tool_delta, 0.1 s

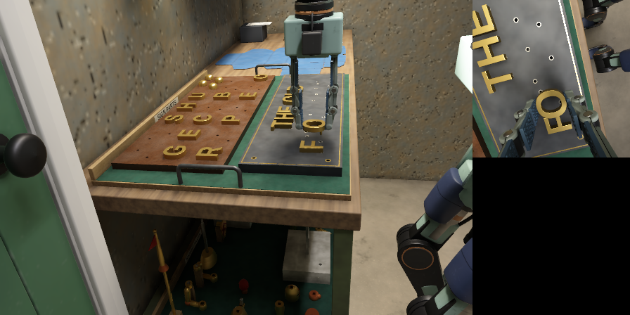R 122 276 681, 0 100 0, 97 0 -25, 41. Base. Camera 1202, -4 46 89, 100 9 0

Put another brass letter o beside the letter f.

R499499507500500499487 B500500500
